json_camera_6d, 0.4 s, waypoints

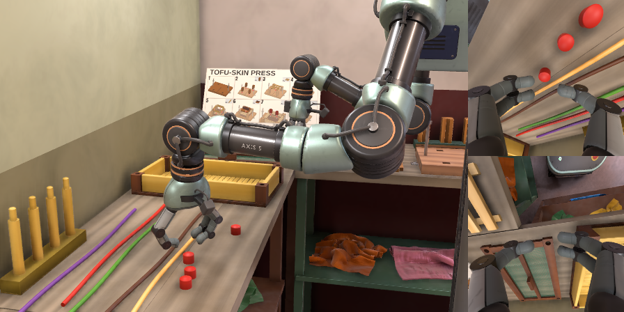R 180 -24 1619, -8 95 30, -33 26 -91, 32, tips 0 -25 129, 12 24 130, -12 24 130. L -92 169 1074, -5 91 42, -85 19 -50, 32, tips 0 25 129, 12 -24 131, -12 -24 131. Base. Camera 1278, 0 -97 -26
{"right": {"position": [0.180, -0.024, 1.619], "rotation": [0.940, 0.170, -0.296, -0.333, 0.259, -0.907], "gripper": 0.032, "thumb": [0.000, -0.025, 0.129], "index": [0.012, 0.024, 0.130], "middle": [-0.012, 0.024, 0.130]}, "left": {"position": [-0.092, 0.169, 1.074], "rotation": [0.528, 0.382, -0.759, -0.848, 0.187, -0.496], "gripper": 0.032, "thumb": [0.000, 0.025, 0.129], "index": [0.012, -0.024, 0.131], "middle": [-0.012, -0.024, 0.131]}, "base": [0.000, 0.000, 0.000]}

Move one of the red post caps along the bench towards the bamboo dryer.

{"right": {"position": [0.180, -0.024, 1.620], "rotation": [0.940, 0.170, -0.296, -0.333, 0.259, -0.907], "gripper": 0.032, "thumb": [0.000, -0.025, 0.129], "index": [0.012, 0.024, 0.130], "middle": [-0.012, 0.024, 0.130]}, "left": {"position": [-0.091, 0.203, 1.086], "rotation": [0.528, 0.382, -0.759, -0.848, 0.187, -0.496], "gripper": 0.032, "thumb": [0.000, 0.025, 0.129], "index": [0.012, -0.024, 0.131], "middle": [-0.012, -0.024, 0.131]}, "base": [0.000, 0.000, 0.000]}
